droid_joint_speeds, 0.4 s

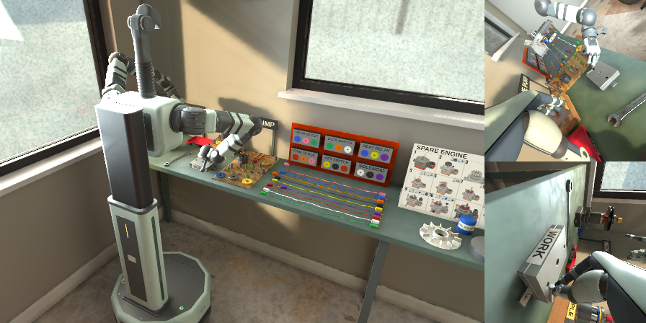R joints 79 31 30 127 -57 51 -174, 396 -65 830, 68 -11 -73, 25 97 9, 0, tips 12 35 105, 14 44 106, 5 37 59, -8 34 53. L joints 132 36 24 90 7 -49 -100, 518 207 1013, 0 0 -100, -7 100 0, 81, tips 13 10 103, 18 -89 104, 3 -89 105, -11 -90 102. Torso joints 757. Base. Camera -927 -934 1638, 79 40 -46, 46 -89 2

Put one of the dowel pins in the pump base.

[0.00, 0.00, 0.00, 0.00, 0.00, 0.00, 0.00, 0.89, -0.001, -0.035, 0.003, -0.003, 0.031, 0.002, 0.000, 0.000, 0.009, 0.000, 0.000, 0.005, 0.00, 0.00, 0.00, 0.00, 0.00, 0.00, 0.00, 0.00, 0.000, 0.000, 0.000, 0.000, 0.000, 0.000, 0.000, 0.000, 0.000, 0.000, 0.000, 0.000, 0.000, 0.000, 0.000, 0.000]
